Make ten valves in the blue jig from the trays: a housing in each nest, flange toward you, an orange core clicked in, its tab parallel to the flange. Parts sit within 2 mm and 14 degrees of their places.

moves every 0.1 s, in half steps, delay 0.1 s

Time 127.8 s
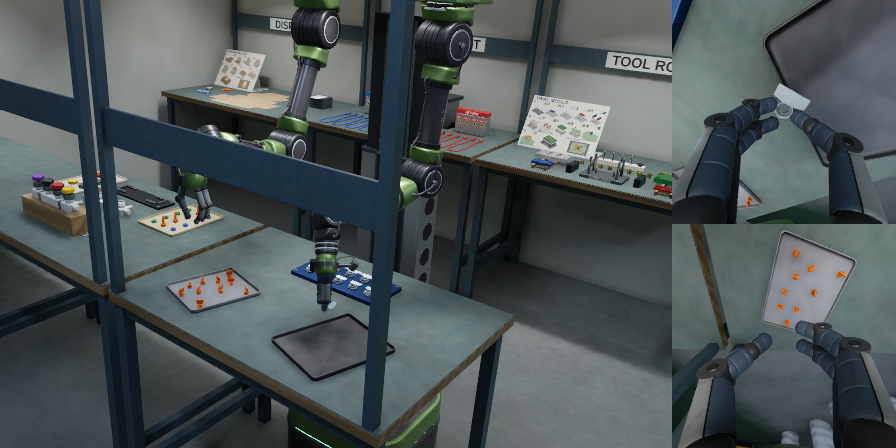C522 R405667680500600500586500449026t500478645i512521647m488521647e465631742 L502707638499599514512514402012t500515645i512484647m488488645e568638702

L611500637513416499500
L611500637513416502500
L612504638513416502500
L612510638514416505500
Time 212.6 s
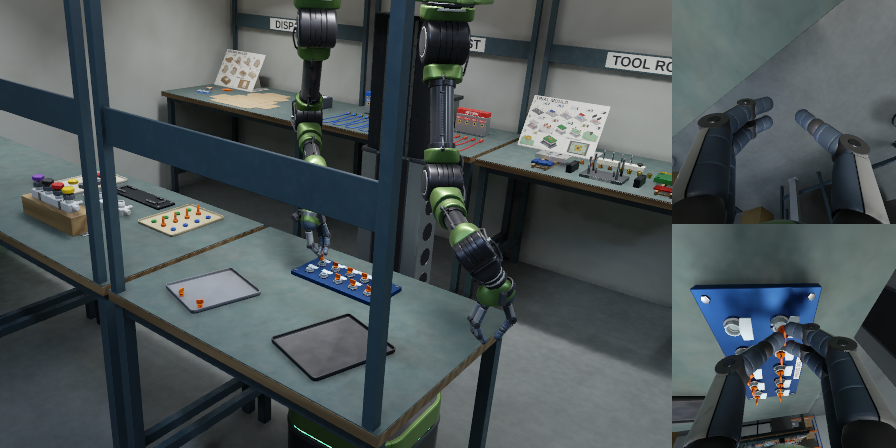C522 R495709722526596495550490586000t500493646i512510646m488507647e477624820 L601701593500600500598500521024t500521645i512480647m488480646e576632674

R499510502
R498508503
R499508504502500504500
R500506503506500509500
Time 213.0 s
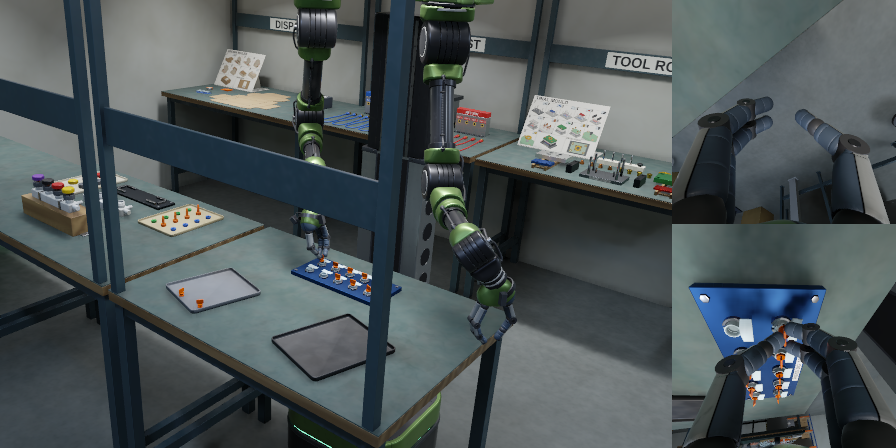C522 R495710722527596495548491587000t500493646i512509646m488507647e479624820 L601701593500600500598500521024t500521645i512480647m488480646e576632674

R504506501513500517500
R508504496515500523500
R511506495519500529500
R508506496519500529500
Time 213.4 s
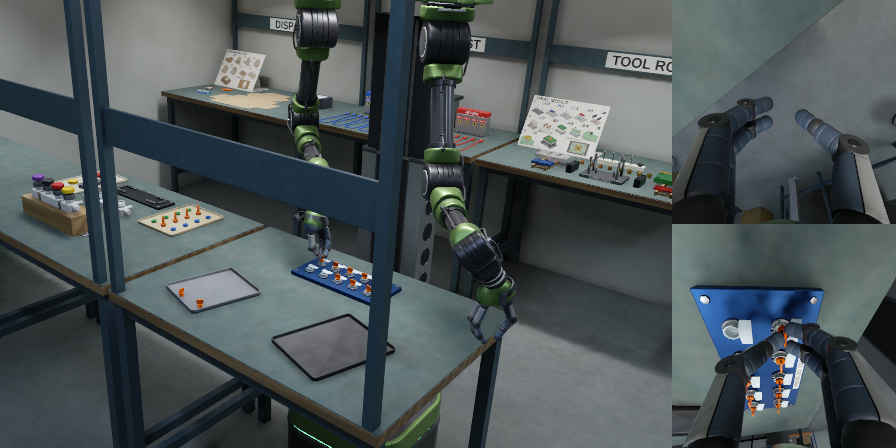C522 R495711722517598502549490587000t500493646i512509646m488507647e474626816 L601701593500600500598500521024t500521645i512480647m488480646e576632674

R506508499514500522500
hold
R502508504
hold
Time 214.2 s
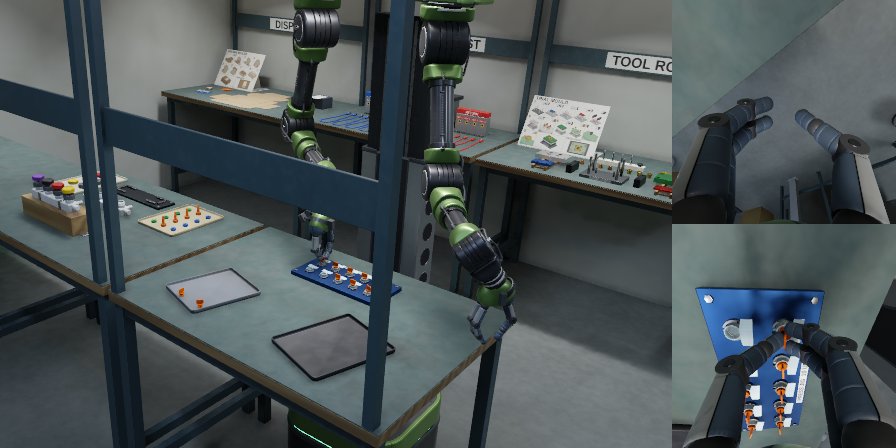C522 R496712721506599509550490586000t500493646i512509646m488507647e469629807 L601701593500600500598500521024t500521645i512480647m488480646e576632674

R500500503
hold
R500500503
hold
hold
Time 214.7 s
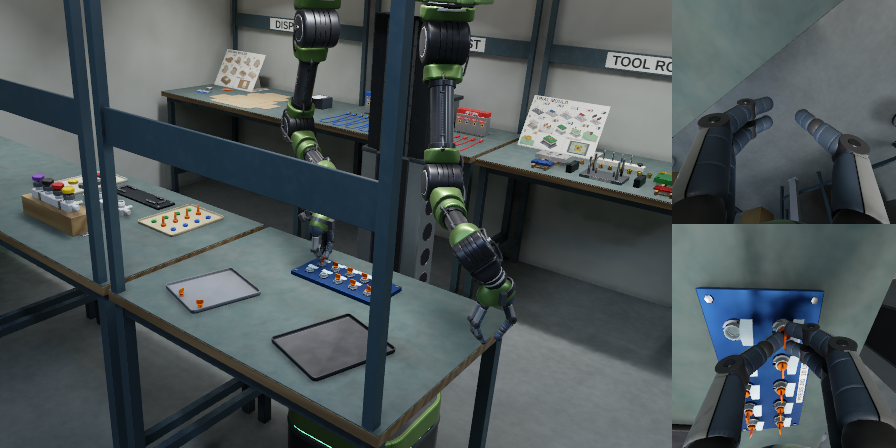C522 R496711721506599509550489586000t500493646i512509646m488507647e469629807 L601701593500600500598500521024t500521645i512480647m488480646e576632674

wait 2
Rt500503499i500498500m500498500
Rt500499500i500501500m500501500
Rt500498500i500502500m500502500
Rt500497500i500503500m500503500
Rt500496500i500504500m500504500
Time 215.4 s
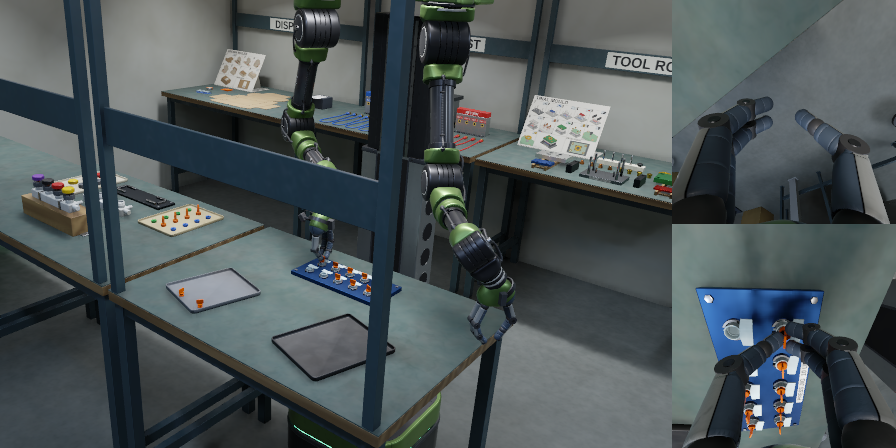C522 R496711721506599509550489586000t500492646i512510646m488508647e469629807 L601701593500600500598500521024t500521645i512480647m488480646e576632674

Rt500493500i500505500m500505500
Rt500495500i500502500
hold
hold
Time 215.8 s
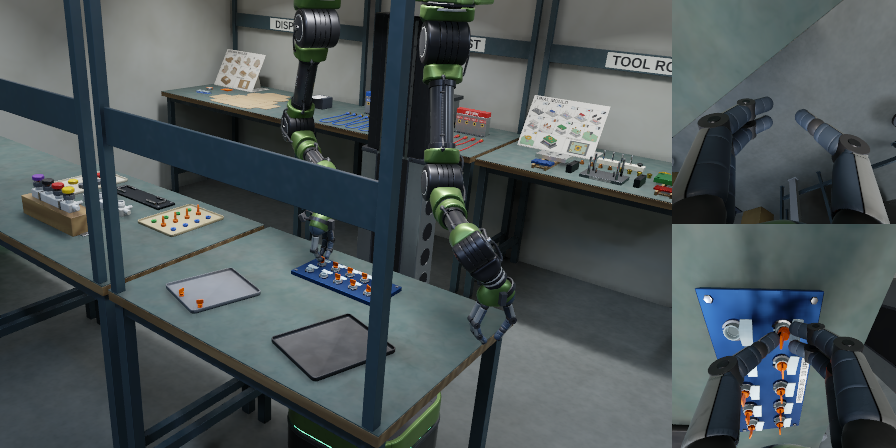C522 R496712721506599509550489586009t500487646i512514646m488512647e469629807 L601701593500600500598500521024t500521645i512480647m488480646e576632674

Rm500501500
hold
hold
R500488503
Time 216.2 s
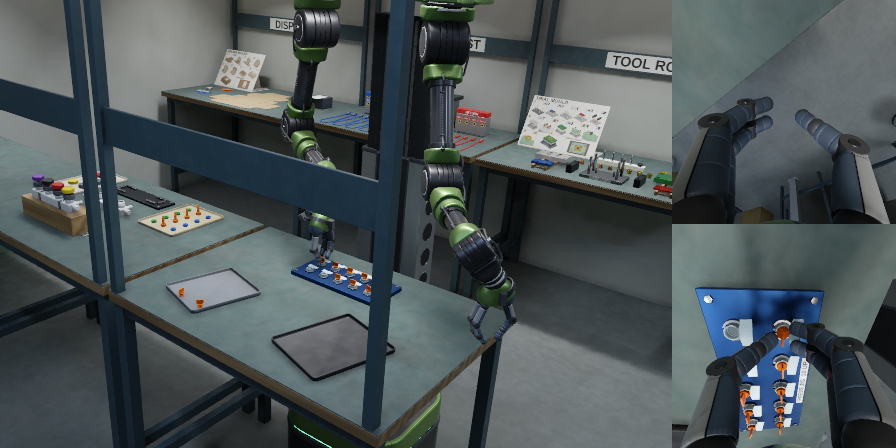C522 R496711721506599509550489586012t500485646i512514646m488514647e469629807 L601701593500600500598500521024t500521645i512480647m488480646e576632674

R499472504
R487462498500508500500
R466464485500518500500
R431470465500532500500
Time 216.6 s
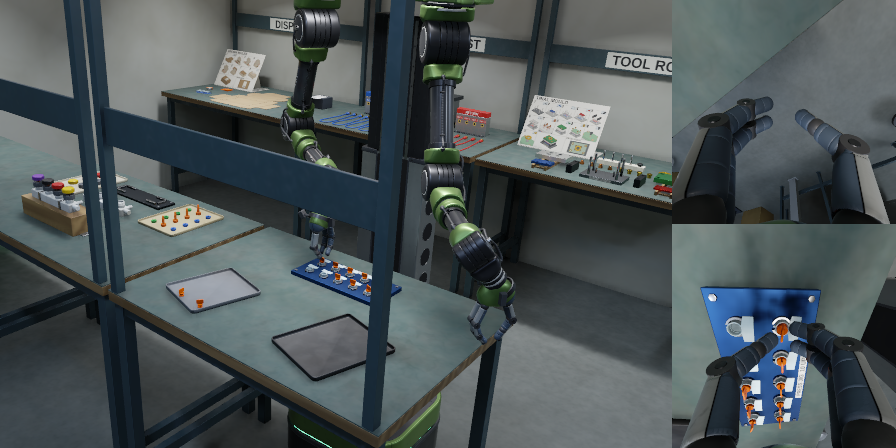C522 R496708721506599509551489585012t500485646i512514646m488514647e469629808 L601701593500600500598500521024t500521645i512480647m488480646e576632674

R396476442500548500500
R368484426500558500500
R354490419500564500500
R348496417499566502500
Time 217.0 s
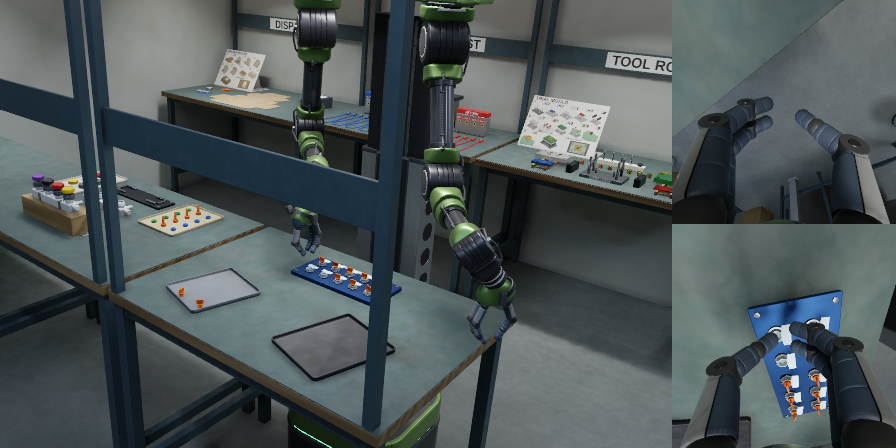C522 R481704713509599507569489571012t500485646i512514646m488514647e482631806 L601701593500600500598500521024t500521645i512480647m488480646e576632674

R346498416500566503500
R346498416500566503500
R346498416500566503500
R348498417500566503500
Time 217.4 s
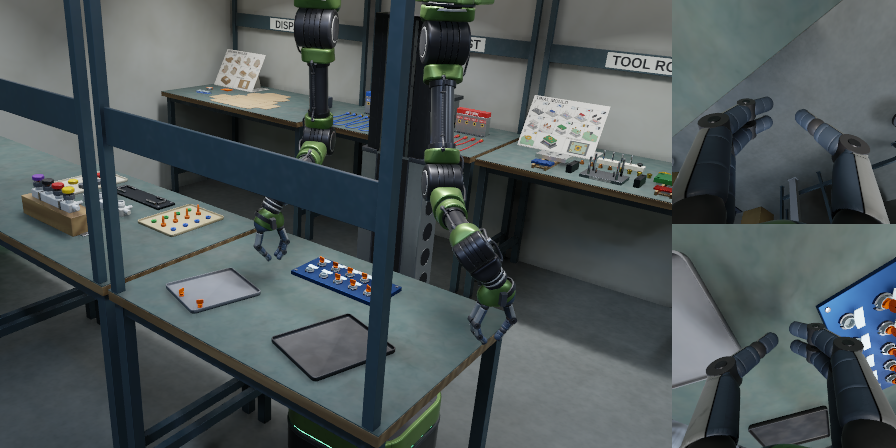C522 R456703698511599504591488541012t500485646i512514646m488514647e489636786 L601701593500600500598500521024t500521645i512480647m488480646e576632674

R348498417500566503500
R349498415500566503500
R349498415500566503500
R349504415500566503500
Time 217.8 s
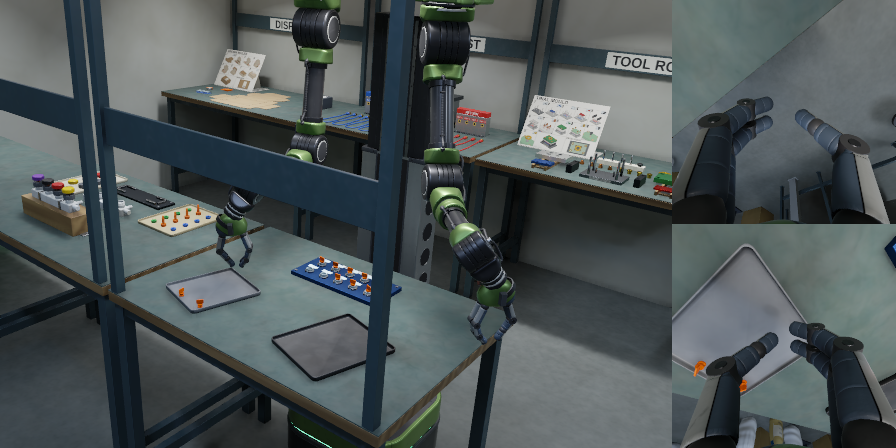C522 R434704686512599500599488509012t500485646i512514646m488514647e480637762 L601701593500600500598500521024t500521645i512480647m488480646e576632674

R349512415500566500500
R365526427500560500500
R393540442499550502500
R433540466500532503500
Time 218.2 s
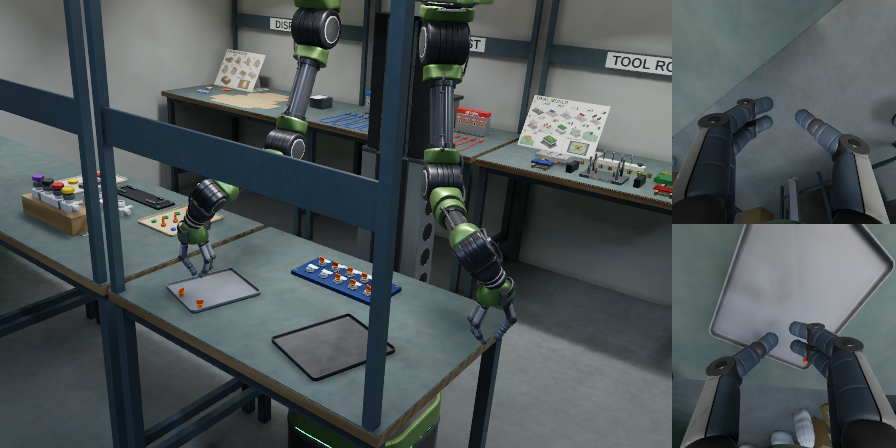C522 R406706670511599496594488467012t500485646i512514646m488514647e462628737 L601701593500600500598500521024t500521645i512480647m488480646e576632675

R468526487500518503500
hold
hold
hold
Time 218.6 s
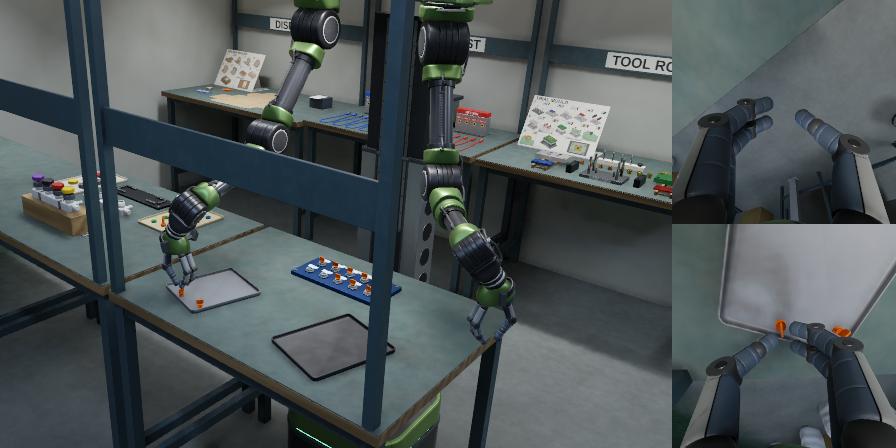C522 R397711665510599495588489453012t500485646i512514646m488514647e453620726 L601701593500600500598500521024t500521645i512480647m488480646e576632675

hold
hold
R500502503498498499500
R500510503498494499500
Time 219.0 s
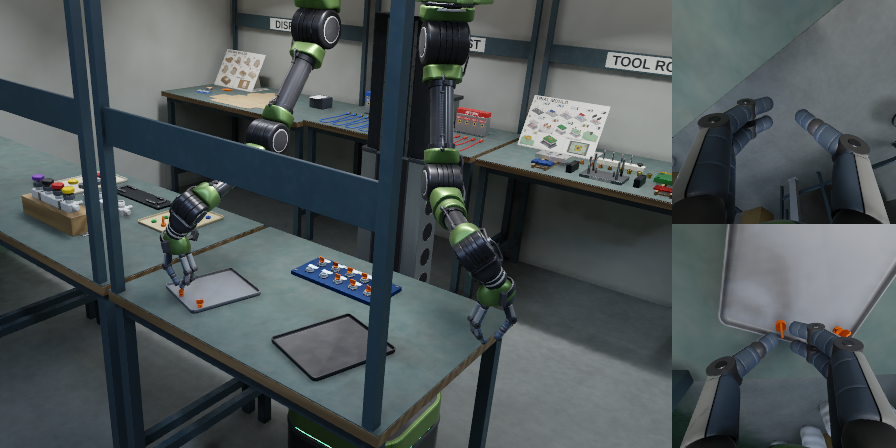C522 R397711665509599495588489453012t500485646i512514646m488514647e453619726 L601701593500600500598500521024t500521645i512480647m488480646e576632675

R502518504500490500500
R502522504
R500520503500494500500
hold
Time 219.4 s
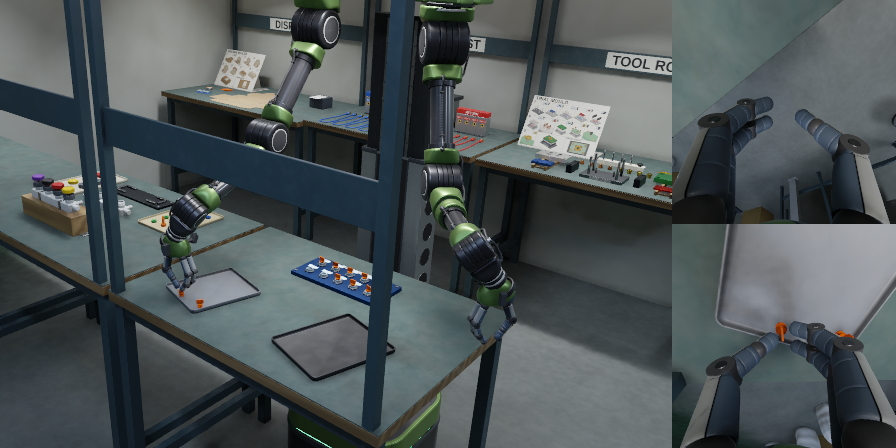C522 R397714665510599495590489457012t500485646i512514646m488514647e452619725 L601701593500600500598500521024t500521645i512480647m488480646e576632675

hold
hold
hold
hold
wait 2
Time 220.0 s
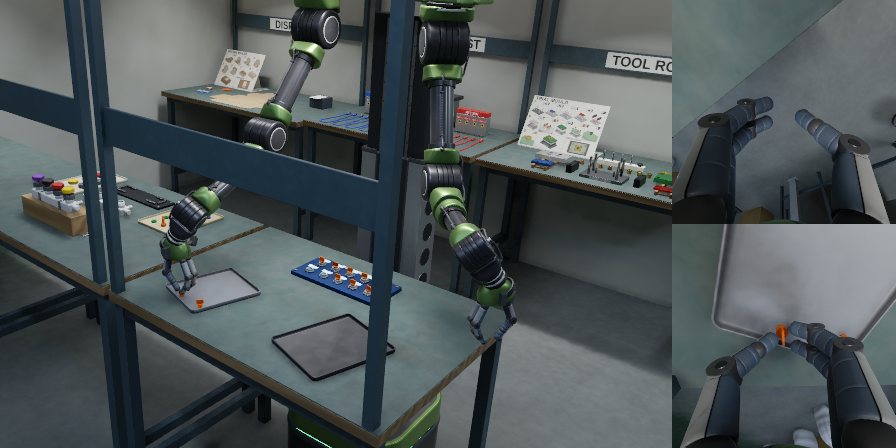C522 R397715665510599495590489458012t500485646i512514646m488514647e451618724 L601701593500600500598500521024t500521645i512480647m488480646e576632675

R501498506
hold
hold
hold
hold
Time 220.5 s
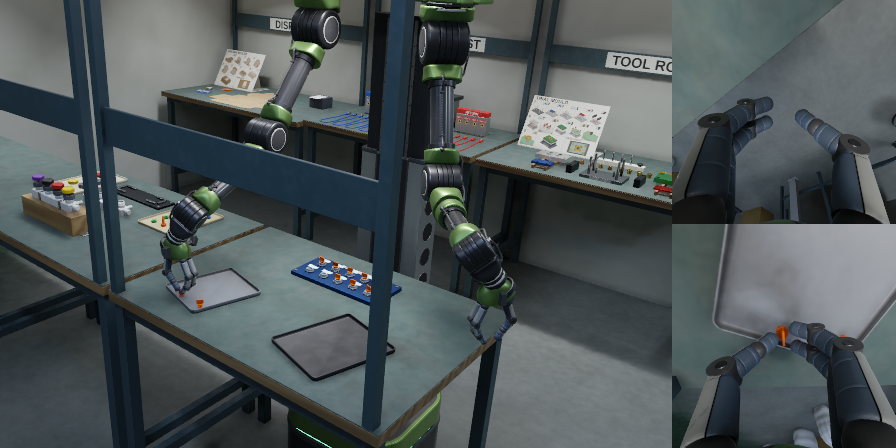C522 R397716666510599495590489458012t500485646i512514646m488514647e452618724 L601701593500600500598500521024t500521645i512480647m488480646e576632675

Rt500506500i500496501m500494500
hold
Rt500506500i500495500
Rt500506499i500494499m500494499
R500486503i500494499
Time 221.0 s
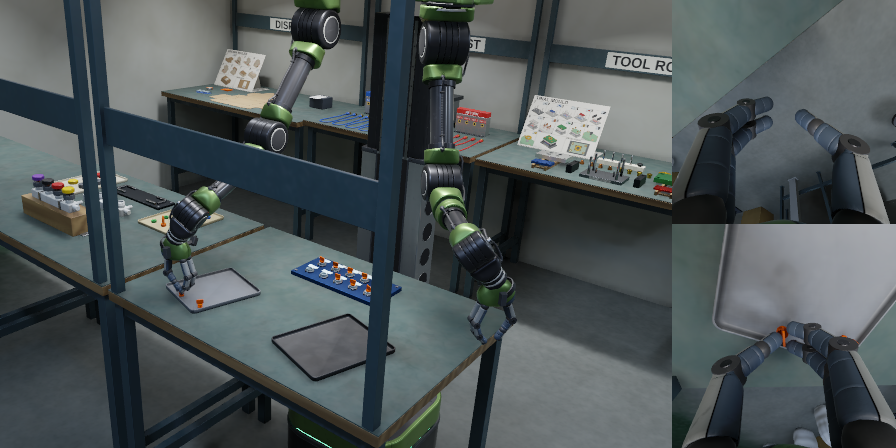C522 R397716666510599495590489458004t500490646i512512647m488510647e452618724 L601701593500600500598500521024t500521645i512480647m488480646e576632675

R500464503t500502499i500499499m500499499
R513446507499494502500t500505498i500497499m500497499
R532440513497486500500t500506497i500496498m500496498
R566448528496472502500
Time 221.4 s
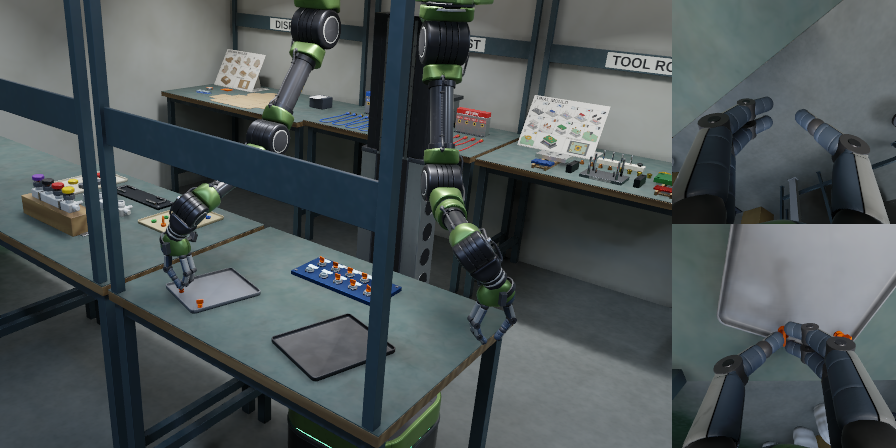C522 R397711666510599495590489458000t500492646i512509647m488508647e454621727 L601701593500600500598500521024t500521645i512480647m488480646e576632675

R604460544493458503500i500495498m500495498
R633476555492446501500
R649486561489440502500
R651494560490438500500
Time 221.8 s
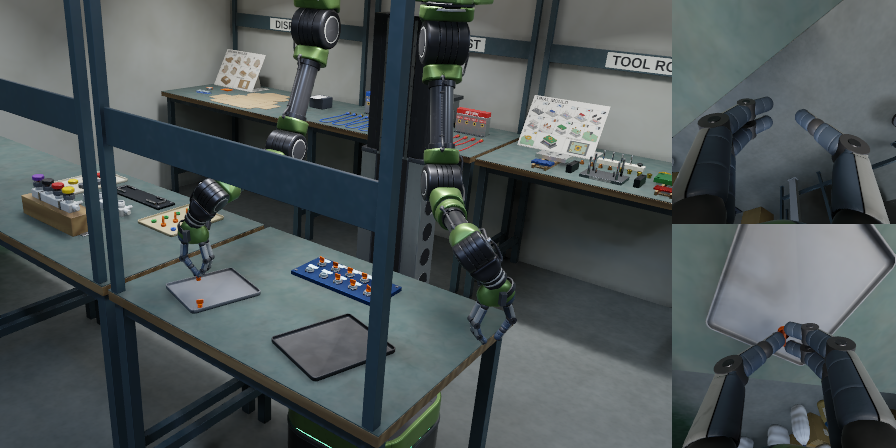C522 R409704670509599494596489474000t500493645i512509647m488507647e468632744 L601701593500600500598500521024t500521645i512480647m488480646e576632675

R651498560490438500500
R651502560490438497500
R650502559490438497500
R650500559489438495500
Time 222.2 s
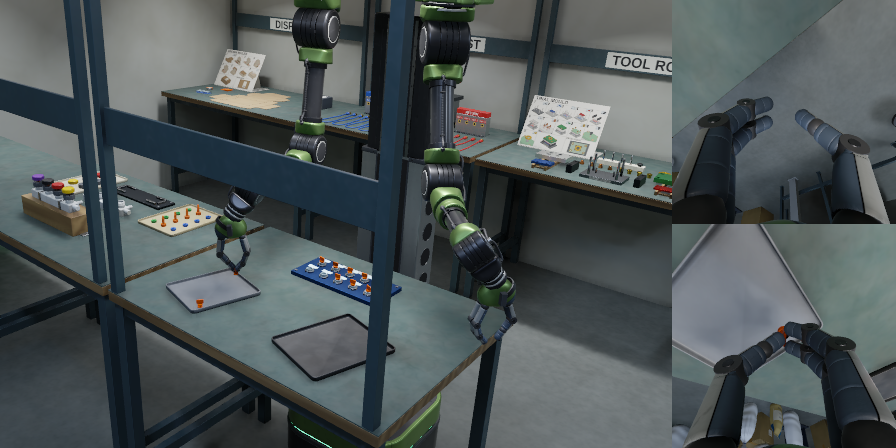C522 R437703680511599492599490514000t500493645i512509647m488507646e482638766 L601701593500600500598500521024t500521645i512480647m488480646e576632674

R650500559489438495500
R650500559490440493500
R650502559490440493500
R650506559491438491500
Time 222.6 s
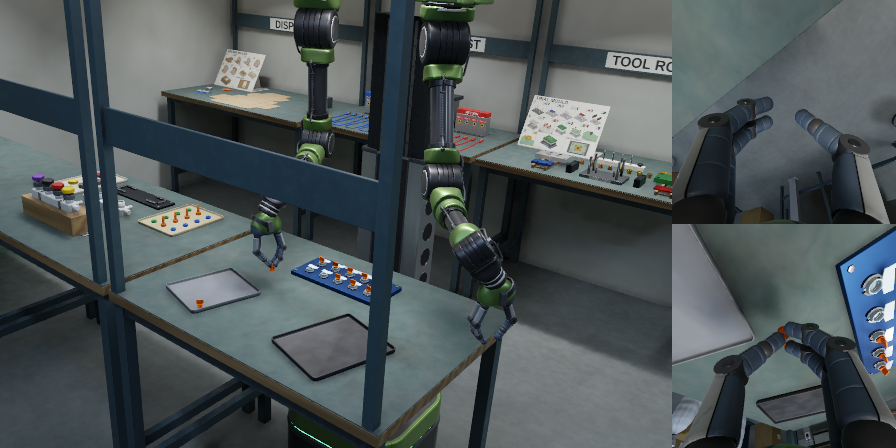C522 R462703689516598491587490548000t500493645i512509647m488507646e488637786 L601701593500600500598500521024t500521645i512480647m488480646e576632674

R650510559491438491500
R634518553493444490500
R609524544494454491500
R574524531497468493500
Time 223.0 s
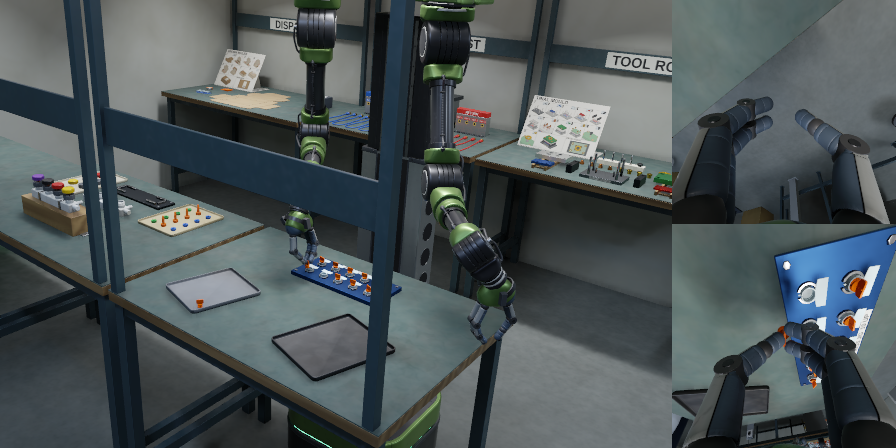C522 R484704697521597493568490572000t500493645i512509647m488507646e484633800 L601701593500600500598500521024t500521645i512480647m488480646e576632674

R540518517498482496500
hold
hold
hold
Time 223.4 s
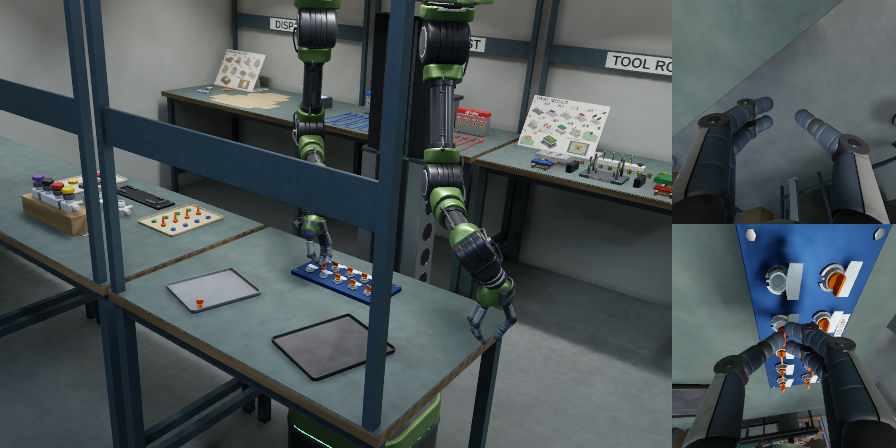C522 R496708702525597496554490584000t500493645i512509647m488507646e480632803 L601701593500600500598500521024t500521645i512480647m488480646e576632674

hold
R499504502497488500500
R497508498494478501500
R497512498494478501500
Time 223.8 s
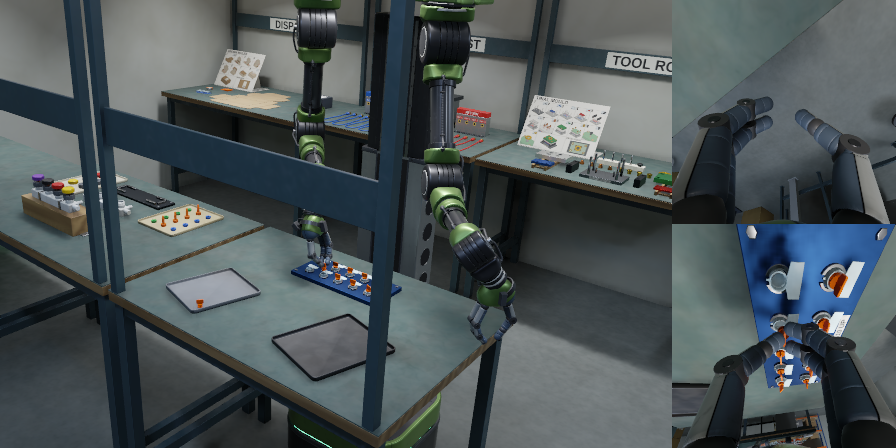C522 R497708702526597496551490586000t500493645i512509647m488507646e480632803 L601701593500600500598500521024t500521645i512480647m488480646e576632674

R498512499
R499510502
R498508503
R498506503502500504500
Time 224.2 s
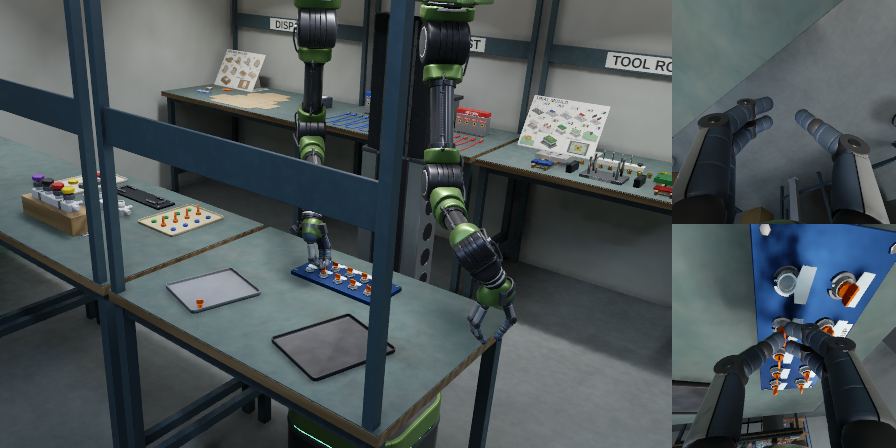C522 R496710701526596496544492589000t500493645i512509647m488507646e481632803 L601701593500600500598500521024t500521645i512480647m488480646e576632674

R502504501504500508500
R506502499510500517500
R510500497515500523500
R511500495519500529500
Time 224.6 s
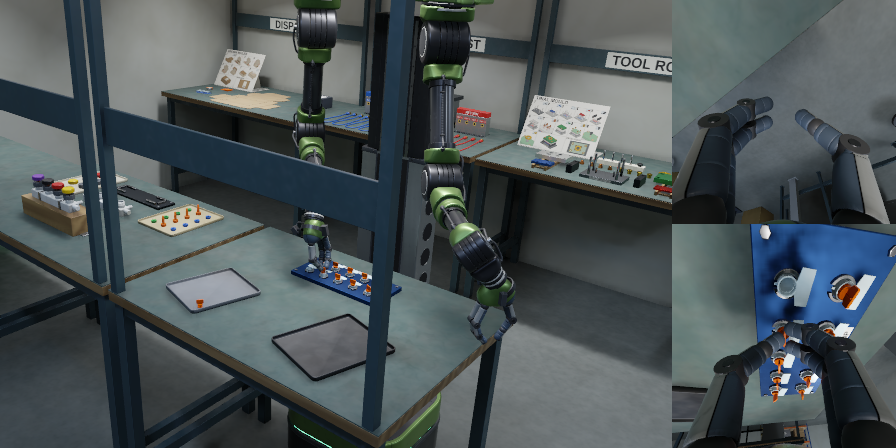C522 R496711701520598499544491589000t500493645i512509647m488507646e480633801 L601701593500600500598500521024t500521645i512480647m488480646e576632674

R511500495517500527500
R508502496513500519500
R503504500
hold
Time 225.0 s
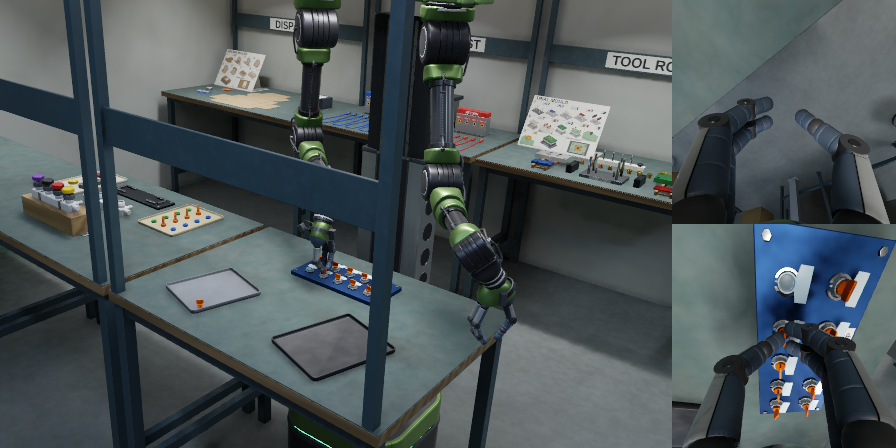C522 R498712700507599509546489588000t500493645i512509647m488507646e478635793 L601701593500600500598500521024t500521645i512480647m488480646e576632674

hold
hold
hold
hold
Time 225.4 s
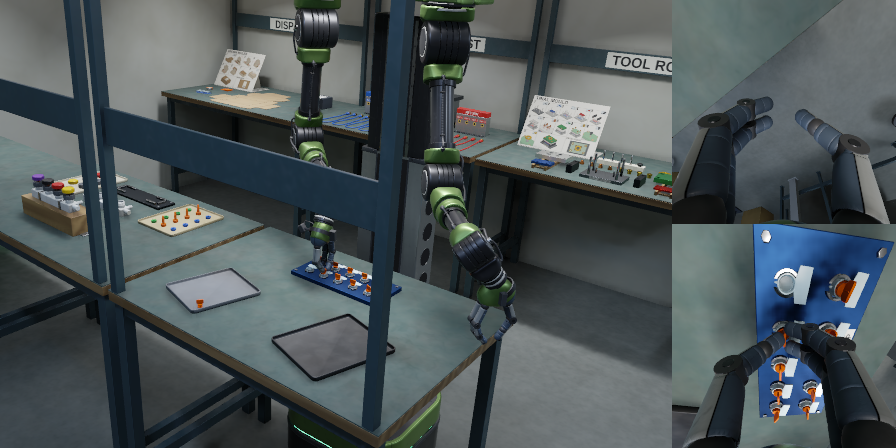C522 R498712701506599509546489588000t500493645i512509647m488507646e478635792 L601701593500600500598500521024t500521645i512480647m488480646e576632674

R499502502
hold
hold
hold
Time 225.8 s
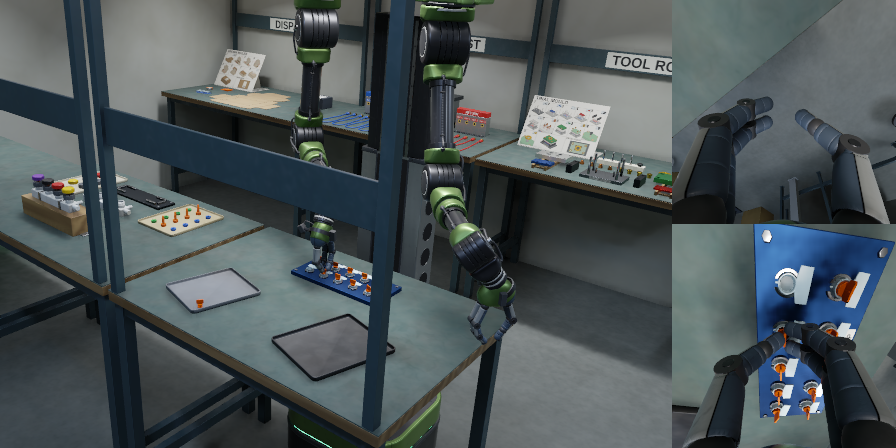C522 R498712700506599509546489588000t500493645i512509647m488507646e479635792 L601701593500600500598500521024t500521645i512480647m488480646e576632674

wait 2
Rt500502499i500497499m500498499
Rt500501500i500499500m500499500
Rt500499500i500501500m500501500
Rt500497500i500503500m500503500
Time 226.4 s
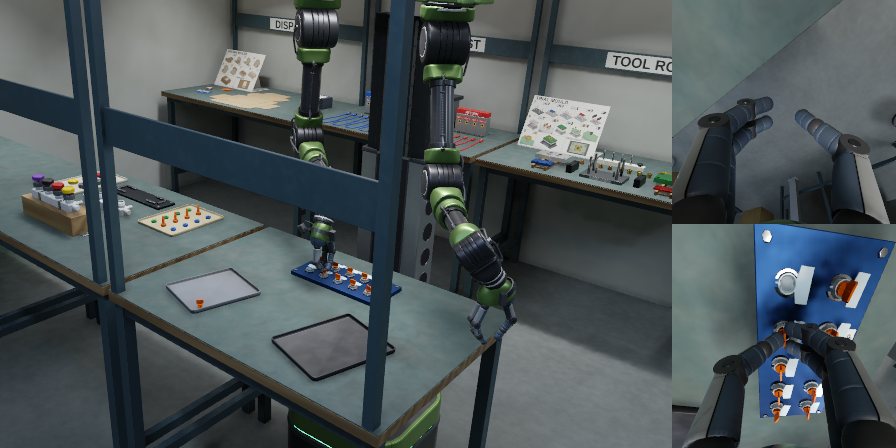C522 R497712700506599509546489588000t500492645i512509647m488507647e479635792 L601701593500600500598500521024t500521645i512480647m488480646e576632674

Rt500496500i500504500m500504500
Rt500494500i500505500m500505500
Ri500503500
Rm500503500
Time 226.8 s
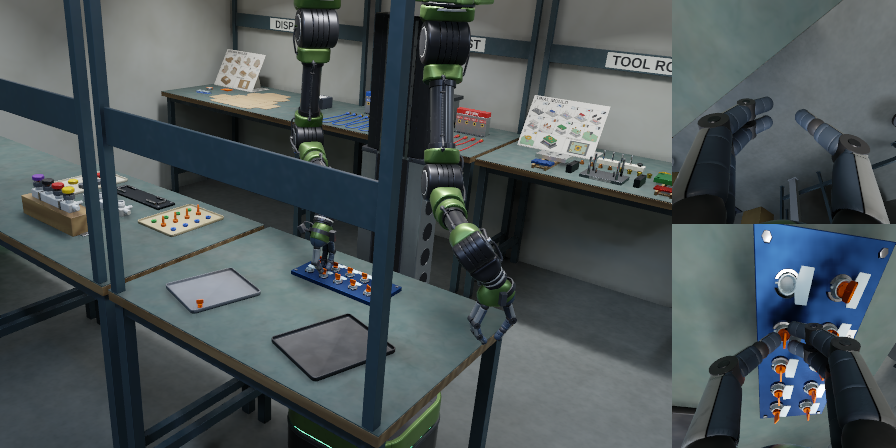C522 R497712700506599509546489588006t500488645i512512647m488511646e479635792 L601701593500600500598500521024t500521645i512480647m488480646e576632674

hold
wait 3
R500490503
R500472503
R496458499500510500500
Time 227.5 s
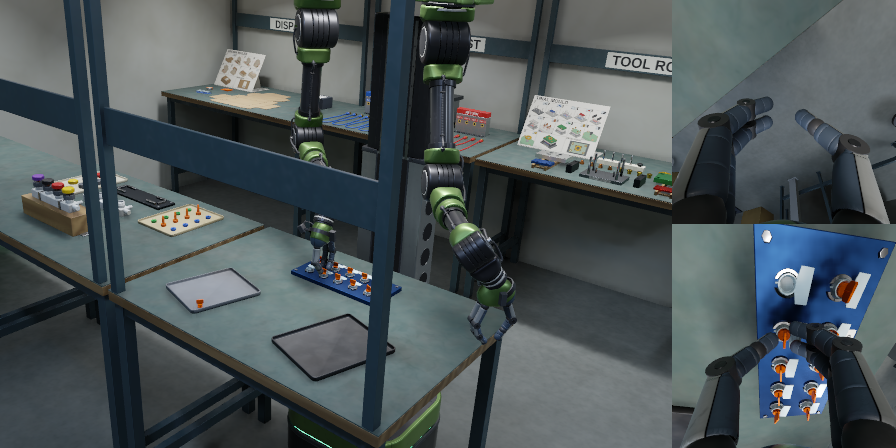C522 R497712700506599509546489588011t500485645i512514647m488514647e479635792 L601701593500600500598500521024t500521645i512480647m488480646e576632674

R486456495500530500500
R472466487500558500500
R456476475500588500500
R443482466497610500500
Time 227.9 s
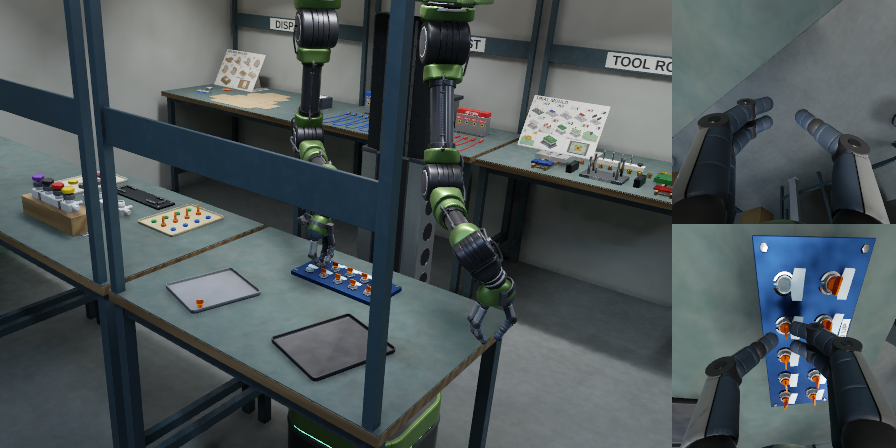C522 R496706700507599509558489581011t500485645i512514647m488514647e479635792 L601701593500600500598500521024t500521645i512480647m488480646e576632674

R435488463491622499500
R433492463487628498500
R431494465484628495500
R431494465485628494500
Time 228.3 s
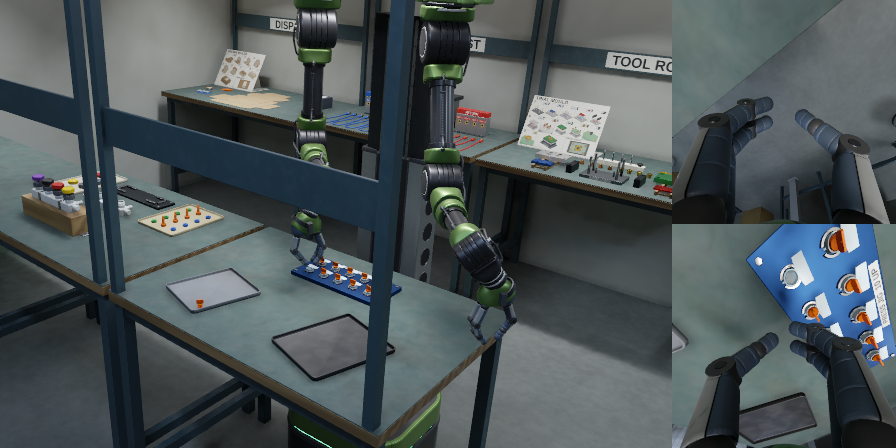C522 R486703693512599498595489529011t500485645i512514647m488514647e482637784 L601701593500600500598500521024t500521645i512480647m488480646e576632674

R433494466484628491500
R433494463483628490500
R434494465482628487500
R433494463481626486500
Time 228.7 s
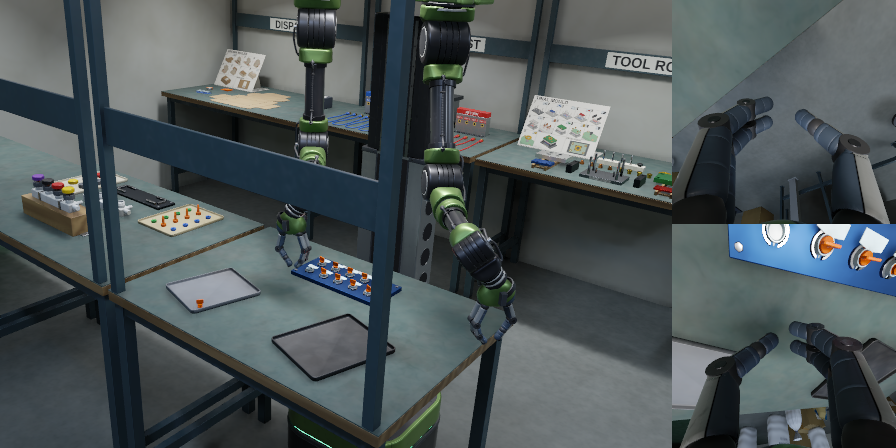C522 R475703687509598481589483458011t500485645i512514647m488514647e484638776 L601701593500600500598500521024t500521645i512480647m488480646e576632674

R433494463480626483500
R431494465480626480500
R433494466478626476500
R434496465480626476500
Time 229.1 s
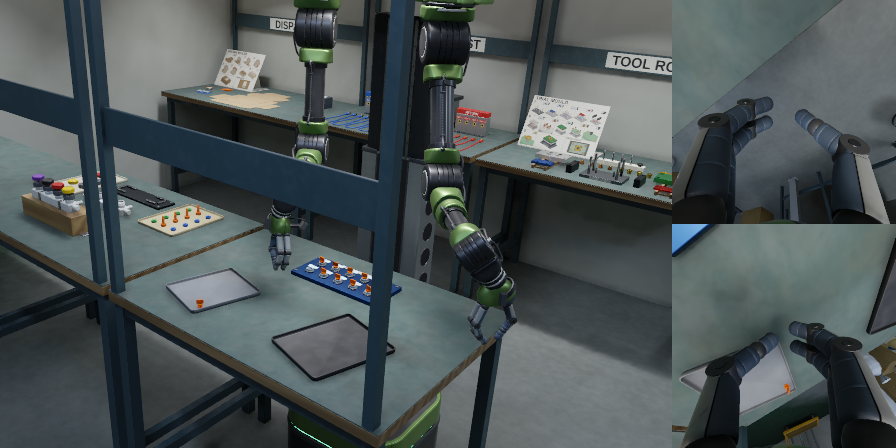C522 R463702680499594466537469412011t500485645i512514647m488514647e484638769 L601701593500600500598500521024t500521645i512480647m488480646e576632674

R434498462490624473500
R433500459500624470500
R433500459503624468500
R432502461507626470500
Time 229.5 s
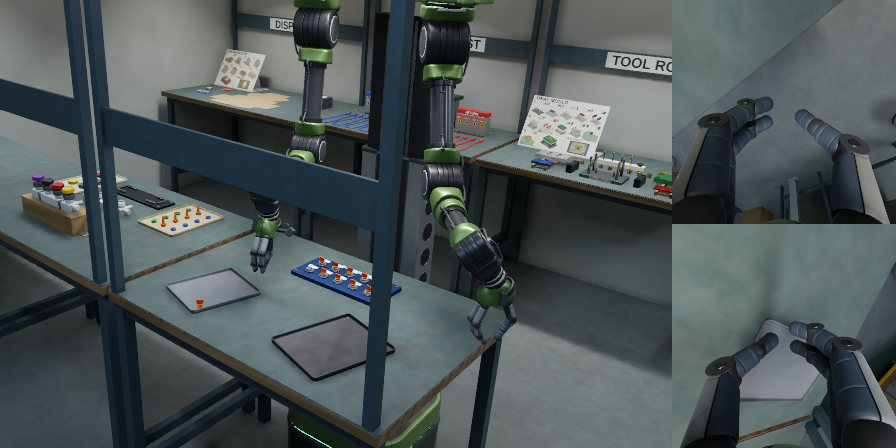C522 R452701673487593465466462414011t500485645i512514647m488514647e481637760 L601701593500600500598500521024t500521645i512480647m488480646e576632674

R432502461507626470500
R432502461507626473500
R432502461508628476500
R432502461508628479500
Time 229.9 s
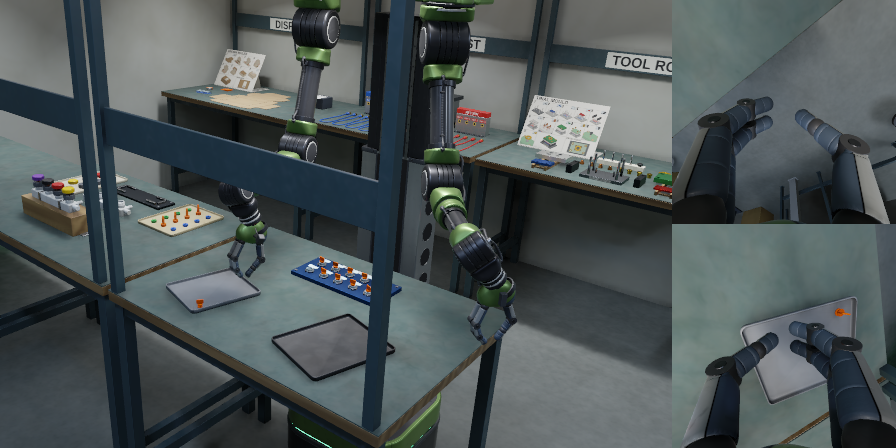C522 R442702667483596478416474452011t500485645i512514647m488514647e473634748 L601701593500600500598500521024t500521645i512480647m488480646e576632674

R432500461510628480500
R432502461510628483500
R432502461511628485500
R434508462508628489500
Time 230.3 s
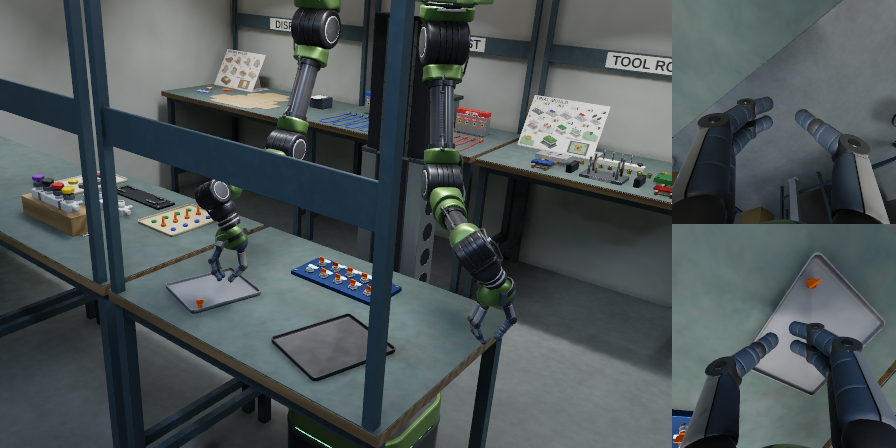C522 R431703660485599496403486521011t500485645i512514647m488514647e465630739 L601701593500600500598500521024t500521645i512480647m488480646e576632675

R434514462505630494500
R440526464501620498500
R450540471499600502500
R466544483499570502500
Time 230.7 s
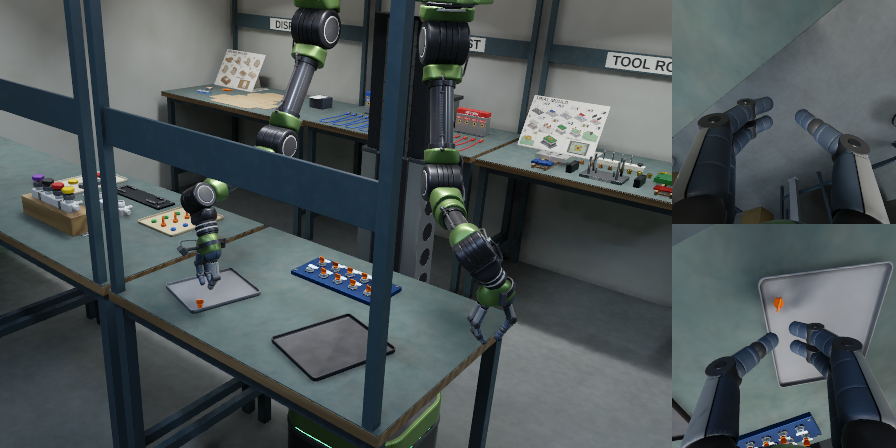C522 R418705653495599510449489585011t500485645i512514647m488514647e458625732 L601701593500600500598500521024t500521645i512480647m488480646e576632675

R481532491499540502500
hold
hold
hold
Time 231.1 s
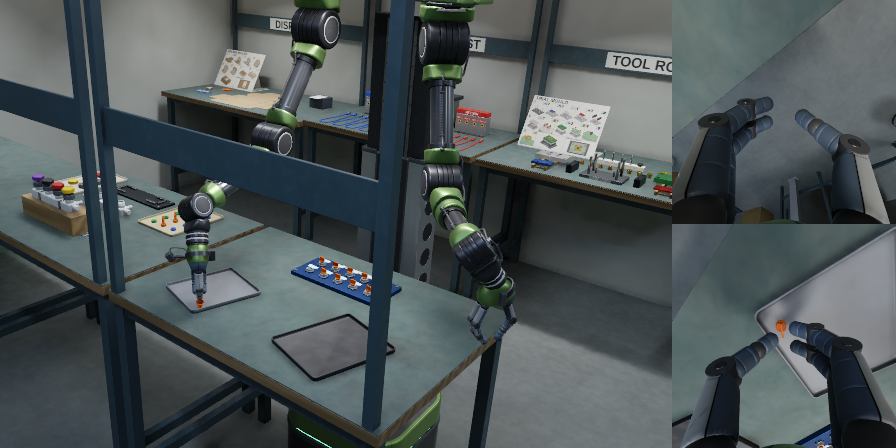C522 R414711650498599511479489597011t500485645i512514647m488514647e456622729 L601701593500600500598500521024t500521645i512480647m488480646e576632675

hold
hold
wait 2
R502498504
hold
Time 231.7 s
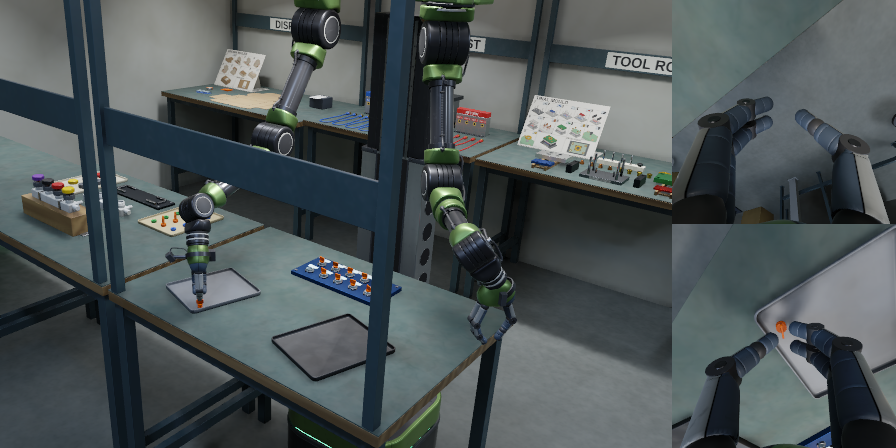C522 R414711650497599511479489597011t500485645i512514647m488514647e456623729 L601701593500600500598500521024t500521645i512480647m488480646e576632675

hold
hold
R498508503500494500500
R498518503500488500500
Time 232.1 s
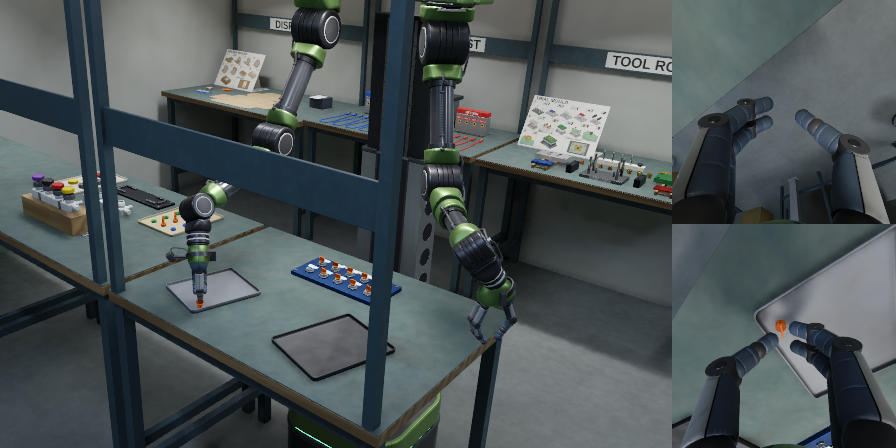C522 R414711650497599511479489597011t500485645i512514647m488514647e456623729 L601701593500600500598500521024t500521645i512480647m488480646e576632675

R498522503500488500500
R498520503
hold
hold
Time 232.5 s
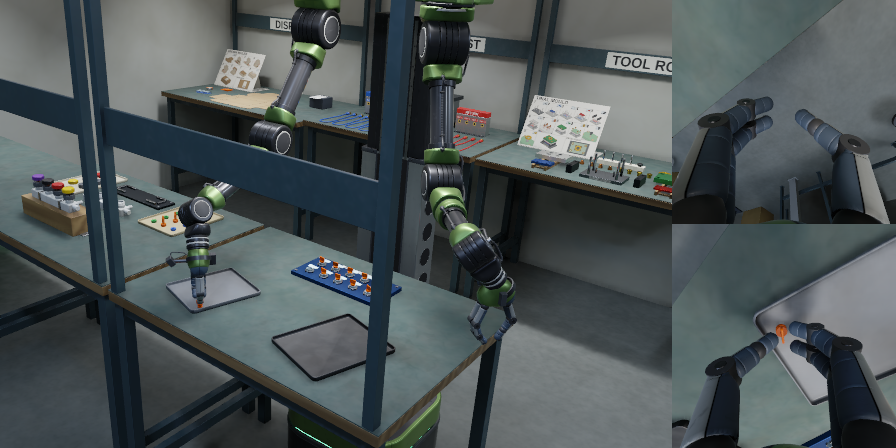C522 R414715650497599511473489596011t500485645i512514647m488514647e455621727 L601701593500600500598500521024t500521645i512480647m488480646e576632675

R500500503
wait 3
Rt500505500i500495500m500495500
hold
Rt500505500i500495500m500495500
